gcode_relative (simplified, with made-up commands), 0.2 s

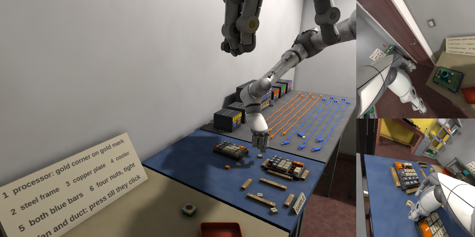R 287 -477 38, -1 -1 -100, 30 96 -1, 11, tips 17 32 123, 18 70 124, 7 47 80, -10 44 71. L 673 47 521, 0 0 -100, -100 0 0, 104, tips 9 10 133, 25 -112 135, 6 -113 135, -11 -113 131. Base. Camera 874 288 542, -28 -89 -36, -95 32 -4

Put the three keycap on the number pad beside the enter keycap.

T1 G91 G1 X-0.1 Y0.2 Z-17.6 A0.0 B0.0 C-0.3 S10.5
